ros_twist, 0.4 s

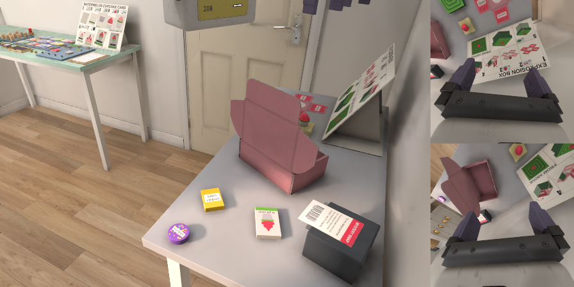R 443 69 1235, 0 0 -100, 0 100 0, 94. L 337 367 1218, 0 0 -100, 0 100 0, 94. Base. Camera 985 -631 1352, -70 46 -54, 55 83 0

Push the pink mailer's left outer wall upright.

right_twist: {linear: {x: 0.054, y: -0.108, z: -0.056}, angular: {x: 0.00, y: 0.00, z: 0.53}}
right_gripper: {position: 0.094}
left_twist: {linear: {x: 0.079, y: -0.125, z: -0.086}, angular: {x: 0.00, y: 0.00, z: -0.46}}
left_gripper: {position: 0.054}
cmd_vel: {linear: {x: 0.000, y: 0.000}, angular: {z: 0.000}}
